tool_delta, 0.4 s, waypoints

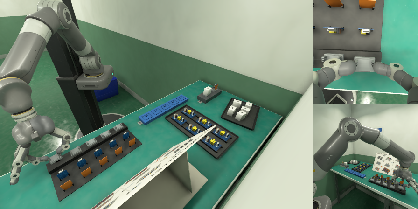R -403 493 317, 16 97 -19, -74 0 -67, 28, tips 0 -28 158, 30 114 165, 0 23 160, -30 114 165. Base. Camera 564, 0 61 80, 100 0 0

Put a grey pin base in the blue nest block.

R519450443500500499485t500503499i500490507m500495498r500490507 B500500500
